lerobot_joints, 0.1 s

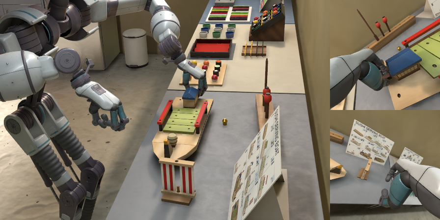R joints 125 98 -96 134 -116 71 -128, 528 -465 283, 1 0 -100, 98 -21 1, 16, tips 24 32 133, 26 84 135, 9 54 93. L joints 105 70 -106 131 35 -63 83, 587 268 81, 0 -4 -100, -100 -9 1, 8, tips 21 -41 153, 33 -69 155, 9 -70 154. Torso joints 483. Base. Camera 1179 -1624 1000, -33 83 -45, 94 34 -6
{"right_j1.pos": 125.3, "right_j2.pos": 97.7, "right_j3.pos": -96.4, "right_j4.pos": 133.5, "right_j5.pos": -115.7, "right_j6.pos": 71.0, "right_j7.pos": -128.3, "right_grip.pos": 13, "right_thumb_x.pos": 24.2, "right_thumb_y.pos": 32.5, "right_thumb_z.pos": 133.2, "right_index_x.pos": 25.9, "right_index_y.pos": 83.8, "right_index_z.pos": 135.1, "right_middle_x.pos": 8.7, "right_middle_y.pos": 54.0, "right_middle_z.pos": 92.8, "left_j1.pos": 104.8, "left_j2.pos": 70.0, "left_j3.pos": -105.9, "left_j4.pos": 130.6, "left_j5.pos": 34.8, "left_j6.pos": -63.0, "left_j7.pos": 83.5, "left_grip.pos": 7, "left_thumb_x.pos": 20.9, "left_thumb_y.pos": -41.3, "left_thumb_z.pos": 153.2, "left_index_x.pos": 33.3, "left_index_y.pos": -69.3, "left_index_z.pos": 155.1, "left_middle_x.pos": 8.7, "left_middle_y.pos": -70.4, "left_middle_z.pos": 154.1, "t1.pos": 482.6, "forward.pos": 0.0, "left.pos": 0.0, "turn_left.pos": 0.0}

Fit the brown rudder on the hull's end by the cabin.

{"right_j1.pos": 125.3, "right_j2.pos": 97.6, "right_j3.pos": -96.4, "right_j4.pos": 133.5, "right_j5.pos": -115.7, "right_j6.pos": 71.0, "right_j7.pos": -128.2, "right_grip.pos": 13, "right_thumb_x.pos": 24.3, "right_thumb_y.pos": 32.1, "right_thumb_z.pos": 133.2, "right_index_x.pos": 25.8, "right_index_y.pos": 83.7, "right_index_z.pos": 135.2, "right_middle_x.pos": 8.7, "right_middle_y.pos": 54.0, "right_middle_z.pos": 92.9, "left_j1.pos": 104.8, "left_j2.pos": 70.0, "left_j3.pos": -105.9, "left_j4.pos": 130.6, "left_j5.pos": 34.8, "left_j6.pos": -63.0, "left_j7.pos": 83.4, "left_grip.pos": 0, "left_thumb_x.pos": 22.9, "left_thumb_y.pos": -55.3, "left_thumb_z.pos": 149.2, "left_index_x.pos": 32.3, "left_index_y.pos": -61.3, "left_index_z.pos": 152.1, "left_middle_x.pos": 8.8, "left_middle_y.pos": -64.4, "left_middle_z.pos": 151.1, "t1.pos": 482.6, "forward.pos": 0.0, "left.pos": 0.0, "turn_left.pos": 0.0}
